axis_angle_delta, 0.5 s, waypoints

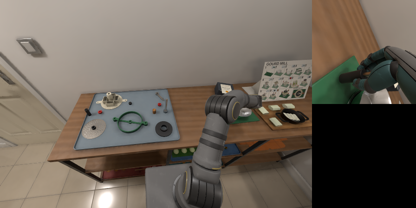R 475 -361 74, 8 -19 -98, 97 26 3, 14, tips 13 26 104, 19 53 105, 5 52 105. Base. Head -6 47. Camera 19 150 660, 68 -7 -73, -10 -99 0

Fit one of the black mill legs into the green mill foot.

position: 0.0 0.0 -0.9; rotation: -0.71 -0.57 -0.41 0.1; gripper: 0.0; thumb: 0.0 1.2 -0.4; index: -0.1 -0.7 -0.2; middle: 0.0 -0.4 -0.2
head: -0.1 0.0
